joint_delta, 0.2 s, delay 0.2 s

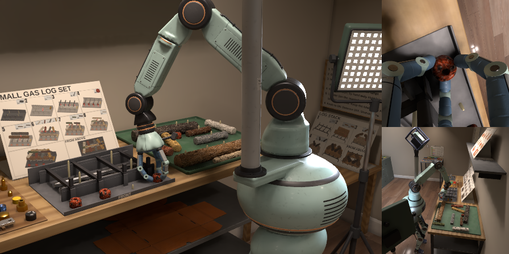R joints -37 40 111 8 43 -100, 287 266 24, -32 -6 -95, -62 77 16, 30, tips 0 -24 146, 20 11 146, -20 11 146. Torso joints 317. Base. Camera -848 1095 636, 73 -62 -30, -64 -77 3

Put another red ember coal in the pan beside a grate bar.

R500500500500500500499t500499500i501501500m499501500
